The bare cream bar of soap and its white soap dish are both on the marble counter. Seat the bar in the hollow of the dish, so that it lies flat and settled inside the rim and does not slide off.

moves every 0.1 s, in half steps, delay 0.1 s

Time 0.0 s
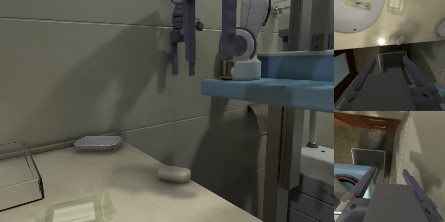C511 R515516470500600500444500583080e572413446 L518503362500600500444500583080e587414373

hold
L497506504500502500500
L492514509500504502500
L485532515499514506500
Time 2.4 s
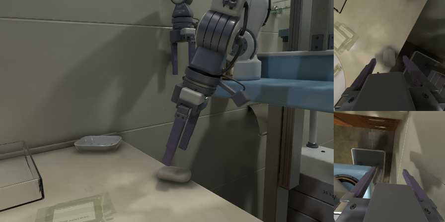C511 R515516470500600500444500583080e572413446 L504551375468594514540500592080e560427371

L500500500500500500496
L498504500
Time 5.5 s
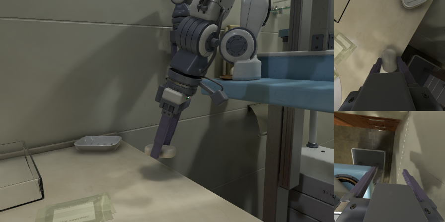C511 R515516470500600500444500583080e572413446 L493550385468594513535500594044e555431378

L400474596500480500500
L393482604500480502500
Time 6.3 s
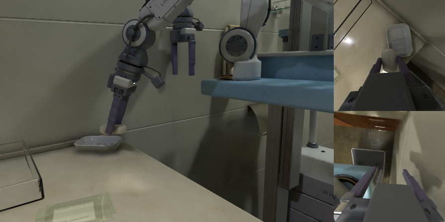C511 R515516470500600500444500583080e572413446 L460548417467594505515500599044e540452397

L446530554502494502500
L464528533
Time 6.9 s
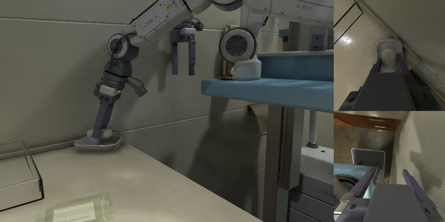C511 R515516470500600500444500583080e572413446 L451554426465594504511500599044e536464401

hold
hold
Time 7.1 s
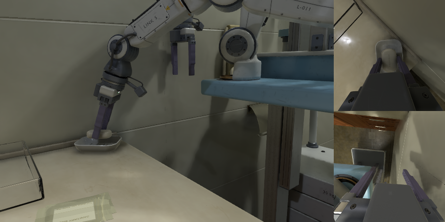C511 R515516470500600500444500583080e572413446 L451554426466594504511500599044e536464401

L500500500
L498504500
L498510502
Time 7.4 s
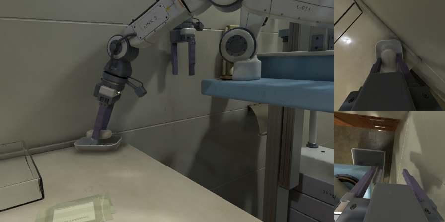C511 R515516470500600500444500583080e572413446 L450554426466594504511500599044e536465401

L496512501
L496514501
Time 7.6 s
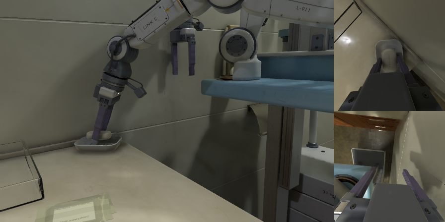C511 R515516470500600500444500583080e572413446 L450555426466594504511500599044e535466401

L498514502
L500514500
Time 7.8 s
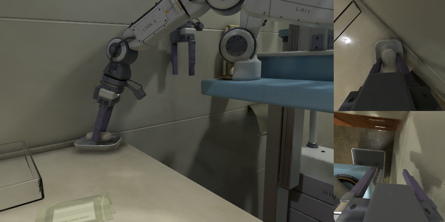C511 R515516470500600500444500583080e572413446 L450557426466594504511500599044e535467402

L500514500
L500514500
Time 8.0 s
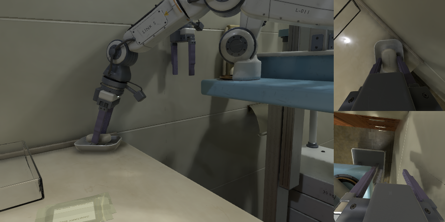C511 R515516470500600500444500583080e572413446 L450558426466594504511500599044e535467402

L500512500
L500508500
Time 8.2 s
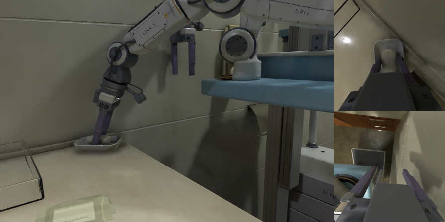C511 R515516470500600500444500583080e572413446 L450559426466594504511500599044e534468402

L500506500
L500506500
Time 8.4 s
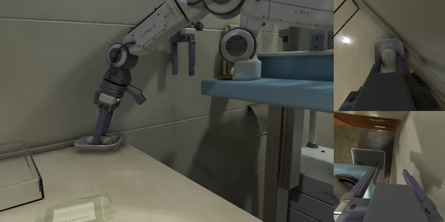C511 R515516470500600500444500583080e572413446 L450560426466594504511500599044e534468402

hold
L500504500
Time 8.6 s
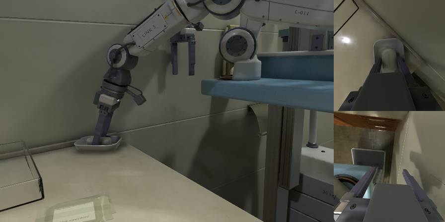C511 R515516470500600500444500583080e572413446 L450560426466594504511500599044e534469402

hold
L500500500
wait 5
L500500500500500500510
L500500500500500500506
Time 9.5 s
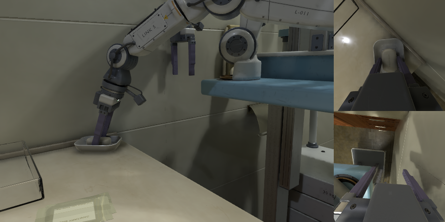C511 R515516470500600500444500583080e572413446 L450560426466594504511500599044e534469402

hold
hold
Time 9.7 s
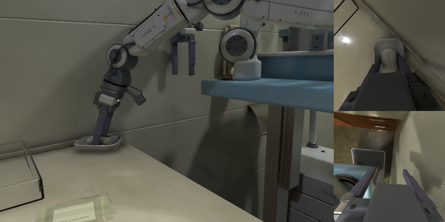C511 R515516470500600500444500583080e572413446 L450560426466594504511500599050e534469402

L500496500
L502486500
L502468500
L502442500
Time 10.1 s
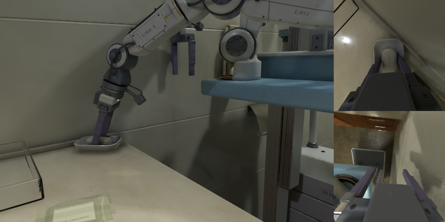C511 R515516470500600500444500583080e572413446 L450559426466594504511500599050e535467402

L504414499500500500520
L511388496
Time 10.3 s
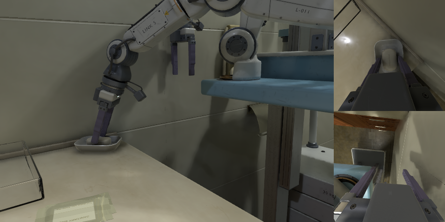C511 R515516470500600500444500583080e572413446 L450554426465594504511500599050e536464401

L522378492500500500519
L537384487
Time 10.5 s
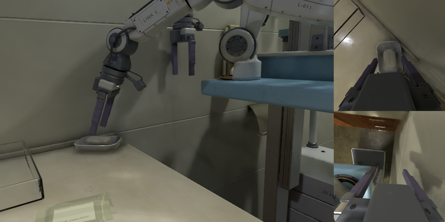C511 R515516470500600500444500583080e572413446 L451545426465594504511500599080e538458400

L546404485
L544432485
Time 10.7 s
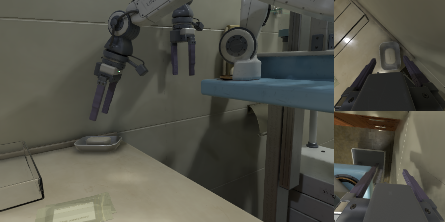C511 R515516470500600500444500583080e572413446 L454536425465594504511500599080e542450399

L535460487
L522480492
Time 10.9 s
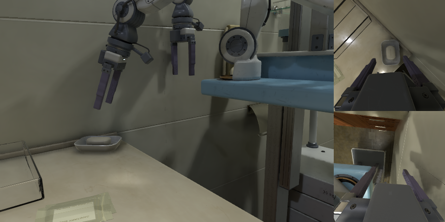C511 R515516470500600500444500583080e572413446 L457530424465594504511500599080e545445398

hold
hold
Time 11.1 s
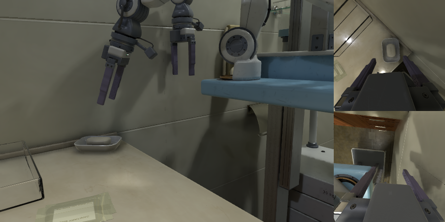C511 R515516470500600500444500583080e572413446 L459529423465594504511500599080e546444398

hold
hold
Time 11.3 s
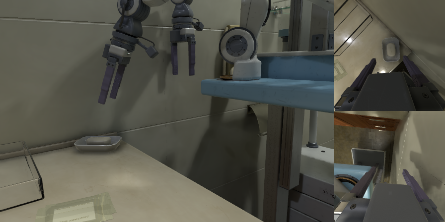C511 R515516470500600500444500583080e572413446 L459529423466594504511500599080e547444398

hold
hold
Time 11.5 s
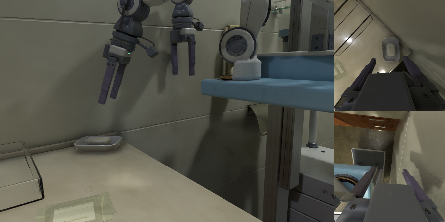C511 R515516470500600500444500583080e572413446 L459529423466594504511500599080e547444398

hold
hold
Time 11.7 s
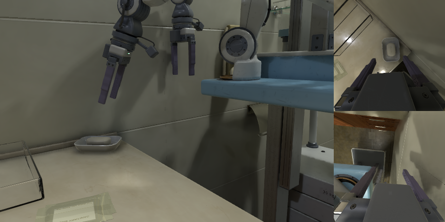C511 R515516470500600500444500583080e572413446 L459529423466594504511500599080e547444398

hold
hold
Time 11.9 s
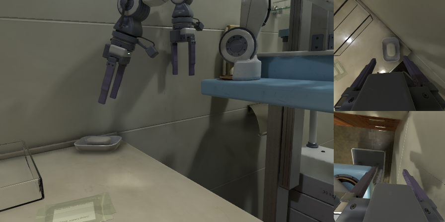C511 R515516470500600500444500583080e572413446 L459529423466594504511500599080e546444398

done
